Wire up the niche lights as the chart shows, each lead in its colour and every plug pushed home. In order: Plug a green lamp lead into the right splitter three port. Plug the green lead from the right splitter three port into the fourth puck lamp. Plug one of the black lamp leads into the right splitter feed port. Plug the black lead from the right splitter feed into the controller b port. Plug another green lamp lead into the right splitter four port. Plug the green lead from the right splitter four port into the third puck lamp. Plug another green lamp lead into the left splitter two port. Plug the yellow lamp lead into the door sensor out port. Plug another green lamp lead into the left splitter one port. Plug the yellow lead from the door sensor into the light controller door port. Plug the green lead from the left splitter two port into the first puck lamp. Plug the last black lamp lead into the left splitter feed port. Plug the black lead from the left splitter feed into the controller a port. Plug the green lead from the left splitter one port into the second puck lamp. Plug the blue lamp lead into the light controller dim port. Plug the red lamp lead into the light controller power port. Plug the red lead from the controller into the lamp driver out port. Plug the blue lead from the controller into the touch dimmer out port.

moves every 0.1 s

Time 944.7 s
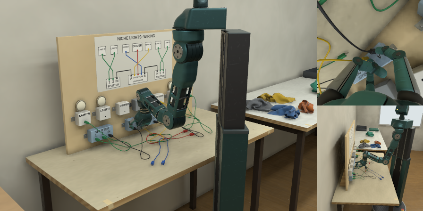C516 R468664712459574554438434542035t500529606i521512652m479512653e517628637

R535487506495475501500
R534496517494470501500
R531505524494468501500
R527511527494469501500
R523517526494471500500
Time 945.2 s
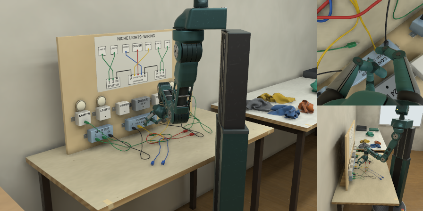C516 R485663720438576518425435512035t500529606i521512652m479512653e523624650

R519521523495475500500
R513520514497483499500
R507517506499491499500
R502510501
hold
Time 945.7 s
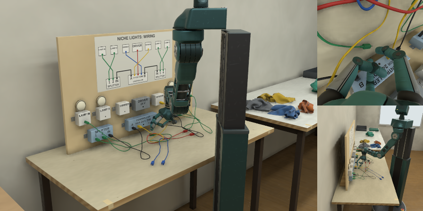C516 R491672727436576496424436495035t500529606i521512652m479512653e524618663

hold
hold
R499504500499500500500
R499509500499499500500
R499515499
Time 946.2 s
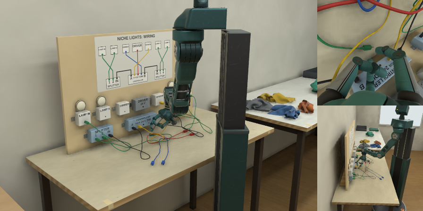C516 R491674727436577495423436495035t500530606i521512652m479512653e524618663

R500518500
R500516500
R500511500
R500506500
hold
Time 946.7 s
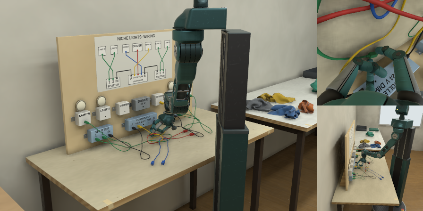C516 R490681726436577495424436495035t500529606i521512652m479512653e524618663

hold
hold
Ri492495500m508495500
Ri482490491m518489491
Ri481489489m519489489
Ri481489488m519489488
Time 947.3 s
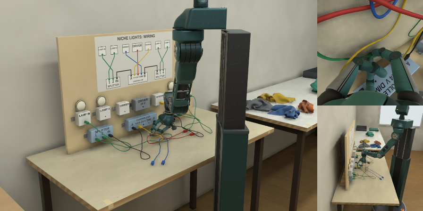C516 R490681727436577495423436495022t500529606i512507649m488507650e524618663

Ri482490487m518489487
hold
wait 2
Rt500500499
hold
hold
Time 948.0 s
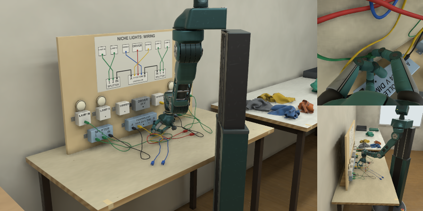C516 R490681727436577495423436495021t500529605i512507649m488507649e524618663

R500498500
R500492500e500493499
R500485499e500484499
R500478500e500479500
R500475499e500479499
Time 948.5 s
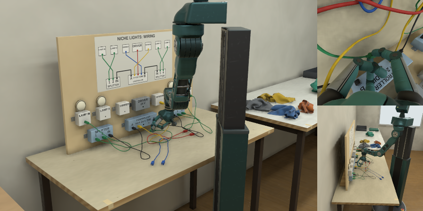C516 R490675726436577495423436495021t500529605i512507649m488507649e524612663

R500475500e500479500
R500477500e500479500
R500480500e500479500
R500480500e500479500
R500480500e500479500
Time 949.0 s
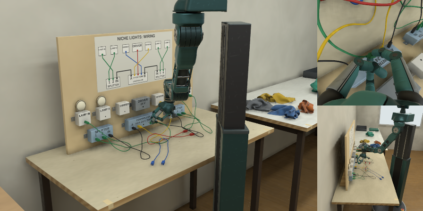C516 R490661726436577495423436495021t500529605i512507649m488507649e524601663

R500480500e500479500
R500484500e500479500
R500491500e500485500
R500498500
hold
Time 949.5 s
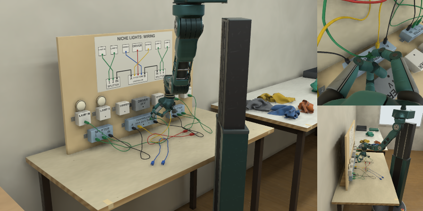C516 R491656726436577495423436495021t500529605i512507649m488507649e524592663

hold
hold
R498496494
R495493488500501501500
R490490478499504502500
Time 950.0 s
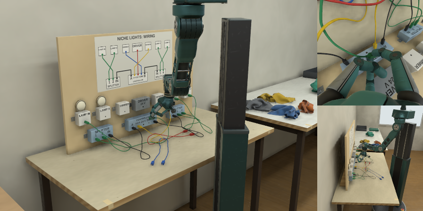C516 R489654723435576496424435496021t500529605i512507649m488507649e524594661

R485488470499506503500
R483488465498508503500
R481488464498509504500
R480489464498510504500
R479490464498511504500
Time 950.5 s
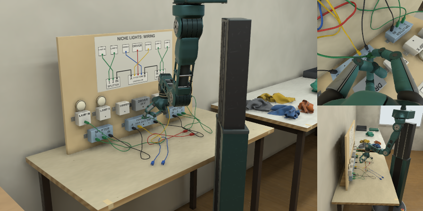C516 R480648706432573504428432509021t500529605i512507649m488507649e524602642

R478491465498511504500
R477492466498512503500
R476492467497513503500
R474492468497513503500
R473492470498513503500
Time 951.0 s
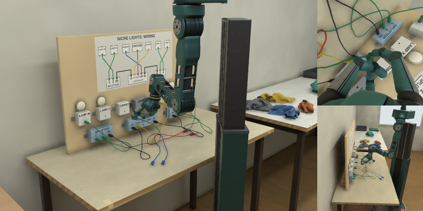C516 R466643687431569520436429529021t500529605i512507649m488507649e526605626

R472493471497514502500
R470493474497515501500
R468494477496516501500
R466495482496517501500
R464496489495517500500
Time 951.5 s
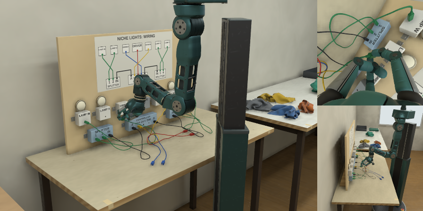C516 R451640675437570534448430548021t500529605i512507649m488507649e526605622

R463498499495515500500
R466499508495512500500
R475500511497507500500
R486501510
R495500506499501500500
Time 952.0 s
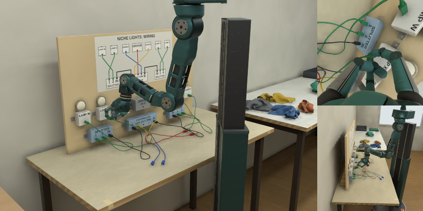C516 R436640678444573540457433561021t500529605i512507649m488507649e514603630

hold
R500499500500500500500
hold
hold
R500500500
